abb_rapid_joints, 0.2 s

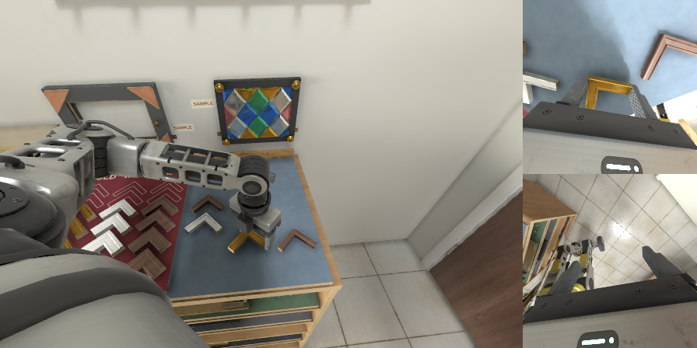R joints 29 110 -7 125 -62 98 -150, 273 -374 360, 0 0 -100, 0 -100 0, 110. L joints 51 59 -77 117 62 -80 56, 350 235 49, 0 0 -100, -5 -100 0, 71. Torso joints 427. Base. Head 35 43. Camera 108 48 545, 60 42 -68, 57 -82 0
T_ROB_R: MoveAbsJ [29.1,110.0,-6.9,124.6,-62.0,98.4,-149.6], vmax, fine, tool0;
T_ROB_R: g_MoveTo 110.0;
T_ROB_L: MoveAbsJ [50.6,58.5,-77.0,116.8,62.4,-80.3,55.6], vmax, fine, tool0;
T_ROB_L: g_MoveTo 70.9;
Set_torso [427.0];
Set_base [0.0,0.0,0.0];
Set_head [35.0,42.9];

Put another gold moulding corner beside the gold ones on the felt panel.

T_ROB_L: MoveAbsJ [52.1,64.8,-74.6,121.2,66.6,-81.7,53.1], vmax, fine, tool0;
T_ROB_L: g_MoveTo 60.5;
